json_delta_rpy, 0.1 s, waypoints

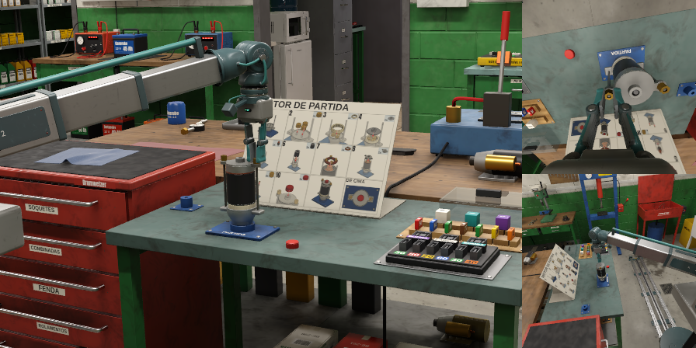R 449 669 1071, 0 0 -100, -99 10 0, 12. Base. Camera 1421 -1046 1480, -48 85 -22, 88 48 -3

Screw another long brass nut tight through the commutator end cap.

{"arm": {"position": {"x": 0.0, "y": -0.4, "z": 0.9}, "rotation": {"roll": 0.0, "pitch": -0.1, "yaw": -0.1}, "grip": 0.22}, "base": {"forward": 0.4, "left": 0.0, "turn_left": 0.0}}
